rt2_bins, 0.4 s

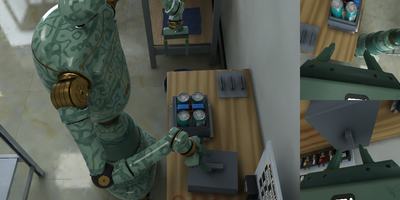R 517 -267 147, 57 2 -82, -3 100 0, 50. L 336 236 215, 8 -53 -84, -99 -15 0, 84. Base. Camera 500 -828 1397, -17 55 -82, 98 16 -10

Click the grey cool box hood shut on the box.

0 141 131 100 127 129 126 138 128 128 128 128 128 128 60 128 128 128
